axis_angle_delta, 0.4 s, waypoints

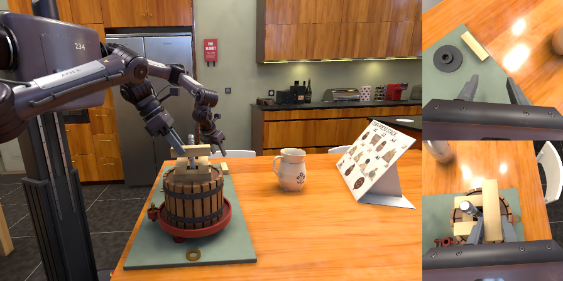R 500 38 1073, 48 25 -84, 46 -89 0, 31. L 459 418 942, 15 45 -88, 95 -30 0, 54. Base. Camera 854 -511 1265, -41 88 -25, 91 41 -3

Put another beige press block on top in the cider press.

right position: 0.0 0.0 0.0; gripper: 0.0
left position: -0.4 5.4 -4.3; rotation: 0.01 0.01 1.00 25.6
base: 0.0 0.0 0.0
